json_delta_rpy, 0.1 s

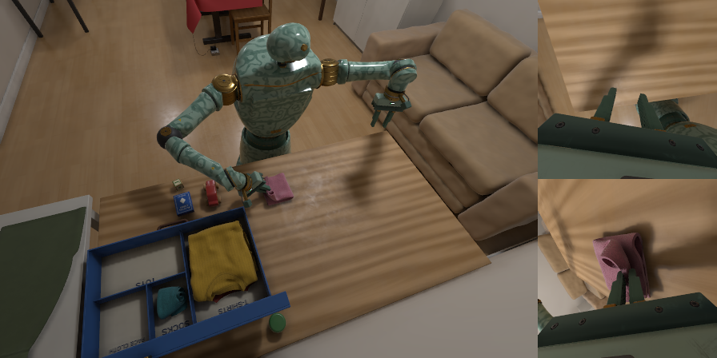R 543 -177 797, -2 69 -72, 3 -72 -69, 7. L 479 324 980, 15 -8 -99, -34 -94 2, 38. Base. Camera 1031 -356 1677, -51 20 -84, 31 95 4

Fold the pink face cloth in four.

{"right": {"position": {"x": 0.5, "y": -1.1, "z": 0.3}, "grip": 0.43}}
